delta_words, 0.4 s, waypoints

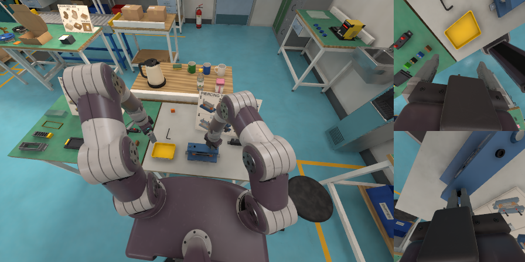R 94 788 385, 0 100 0, -72 0 70, 11. L -263 654 397, 1 100 -1, 63 -1 -77, 94. Base. Camera 916, 0 84 54, 100 0 0

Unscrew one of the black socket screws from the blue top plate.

R right 0 ccw 24 close 11 B500500500
